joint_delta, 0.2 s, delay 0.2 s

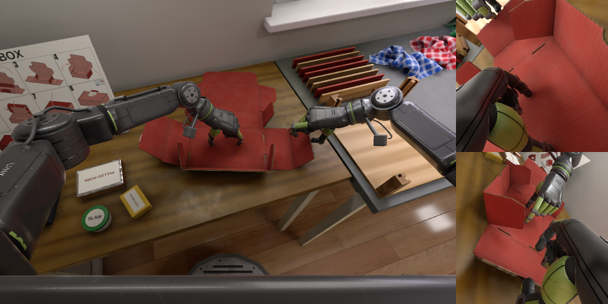R joints 44 50 -52 75 118 -66 -82, 485 -230 863, 4 29 -96, 13 95 30, 27, tips 16 19 106, 16 78 108, 6 44 74, -10 40 66, -21 39 60. L joints 66 20 -87 67 102 -51 -57, 506 3 817, 1 -1 -100, 1 100 -1, 53, tips 15 2 125, 14 -88 125, 6 -43 73, -10 -40 64, -21 -39 59. Torso joints 453. Base. Head 0 57. Camera 88 -2 1408, 54 0 -84, 0 -100 0

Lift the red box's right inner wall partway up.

R490490504447502480454503t500498501i500500500m500500500r500500500l500500500 L496489487486490498504502t500499500i501494500m500500500r500500500l500500500 B500500500
